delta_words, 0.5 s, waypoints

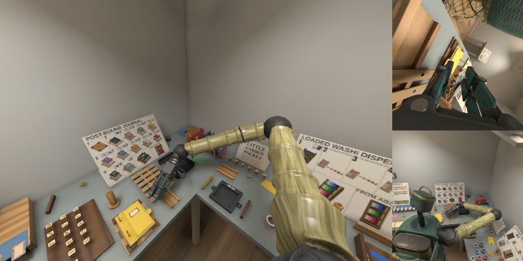R -184 551 377, -44 40 -80, -7 -91 -42, 29. Base. Head -29 30. Camera 632, 0 50 87, 100 0 0

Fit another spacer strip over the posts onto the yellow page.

R right 20 up 38 away 36 tipaway 35 ccw 37 tipleft 8 B500500500
